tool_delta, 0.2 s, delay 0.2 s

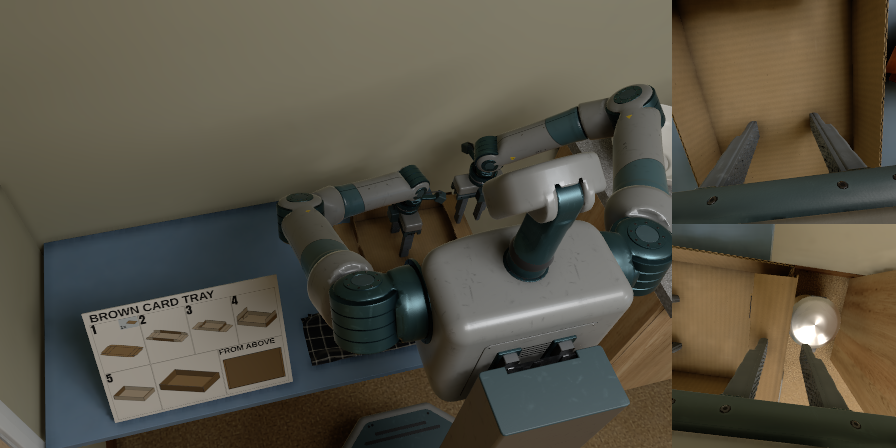R 416 1478 1070, -1 100 0, 97 1 24, 45. L 233 1536 1022, 0 100 0, 24 0 -97, 70. Base. Camera 1550, 3 82 57, 100 -4 0

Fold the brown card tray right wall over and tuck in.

R500508495499500500499 L500500509500500500501 B500500500
